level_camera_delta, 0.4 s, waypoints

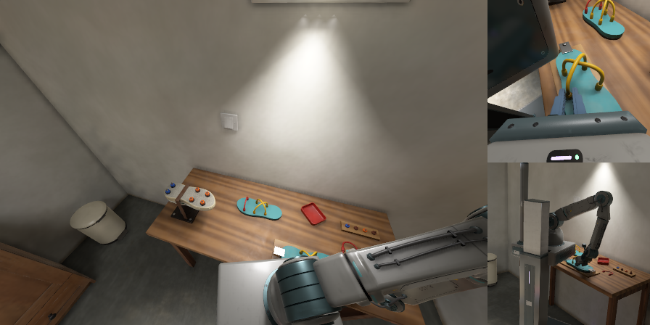R 295 775 166, -66 64 39, 51 1 86, 13. Base. Camera 826, 0 70 72, 100 0 0

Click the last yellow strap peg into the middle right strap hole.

R500499500500500500516 B500500500
